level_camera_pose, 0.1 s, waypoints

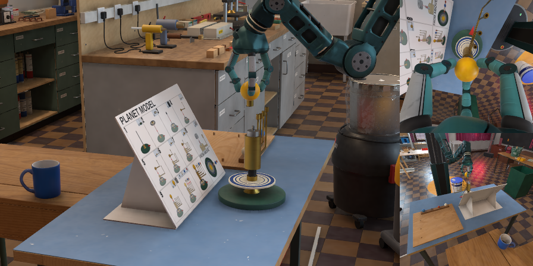R 130 351 1698, 1 100 0, 87 -1 -49, 47, tips 0 -31 153, 27 16 152, -28 16 152. Base. Camera 647, 0 27 96, 100 0 0
R533588675501600500587499451047t500500500i500500500m500500500 B500500500

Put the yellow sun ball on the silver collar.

R534593667502600499596498471032t500508497i489493496m511495496
